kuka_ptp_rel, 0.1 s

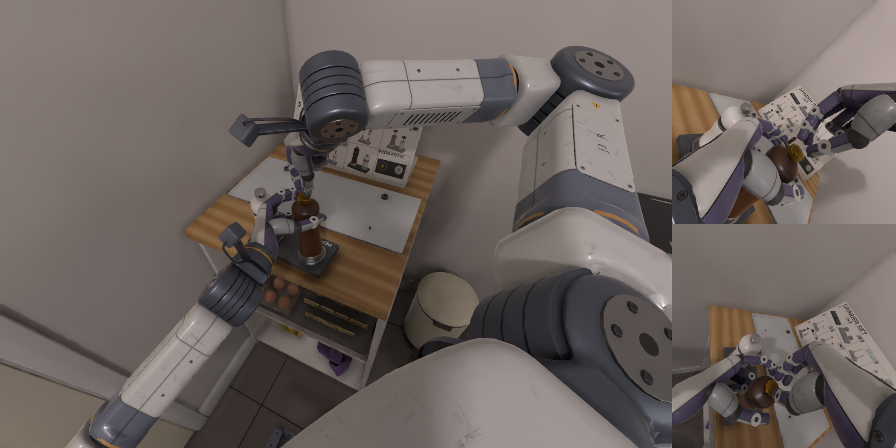R joints 110 64 -95 132 69 -88 82, 467 -242 1087, 0 0 -100, 97 -24 0, 9, tips 15 35 124, 24 59 125, 7 59 125, -10 40 66, -21 39 59. L joints 39 7 -67 104 -4 -33 129, 468 -245 1034, -3 -100 -9, -100 3 0, 68, tips 16 -5 125, 24 -88 125, 7 -87 126, -10 -40 62, -22 -39 56. Torso joints 700. Base. Head -37 47. Camera 114 -48 1411, 55 -41 -73, -60 -80 0

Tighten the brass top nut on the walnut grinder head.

L: PTP_REL {A1 -0.04, A2 0.26, A3 0.05, A4 0.25, A5 0.10, A6 0.01, A7 -0.04}
L: GRIP(66.4)
